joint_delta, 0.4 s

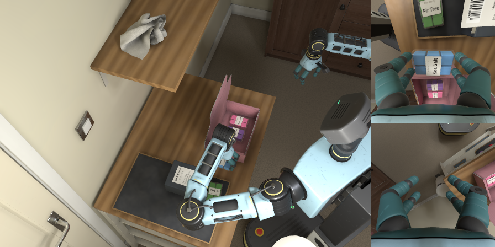R joints 102 66 -91 111 98 -98 -45, 437 -282 213, 0 0 -100, 0 100 0, 54, tips 19 -35 131, 19 35 131, -19 35 131, -19 -35 131. L joints 68 69 -70 133 -96 95 94, 356 229 127, 0 1 -100, 85 53 0, 78, tips 19 48 131, 19 -47 131, -19 -47 131, -19 48 131. Torso joints 695. Base. Camera -135 630 1517, 45 -23 -86, -56 -83 -7

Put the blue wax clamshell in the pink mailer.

R501502501502501500500501t500500500i500500500m500500500r500500500 L542250471322465543589485t500485500i500524499m500523499r500475499 B500500500
